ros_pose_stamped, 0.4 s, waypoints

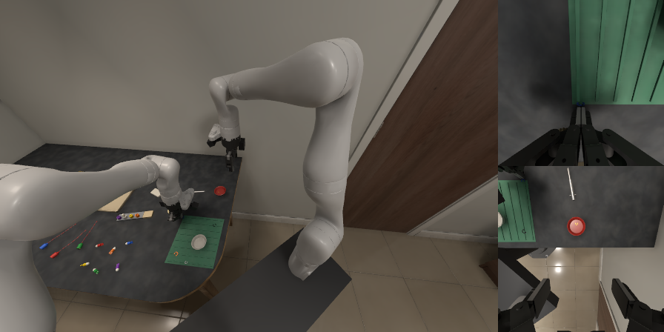R 489 -285 213, 0 0 -100, 76 -65 0, 85. L 501 2 27, 8 9 -99, -77 64 0, 0. Camera 12 -46 709, 59 -40 -70, -56 -83 0
right_pose: {position: {x: 0.4885, y: -0.2845, z: 0.2127}, orientation: {x: 0.908, y: 0.420, z: 0.001, w: 0.001}}
right_gripper: {position: 0.0850}
left_pose: {position: {x: 0.5012, y: 0.0023, z: 0.0270}, orientation: {x: -0.422, y: 0.905, z: 0.024, w: 0.054}}
left_gripper: {position: 0.0000}

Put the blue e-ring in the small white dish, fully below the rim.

right_pose: {position: {x: 0.4885, y: -0.2847, z: 0.2126}, orientation: {x: 0.908, y: 0.420, z: 0.001, w: 0.001}}
left_pose: {position: {x: 0.4995, y: -0.0005, z: 0.0266}, orientation: {x: -0.421, y: 0.905, z: 0.024, w: 0.054}}
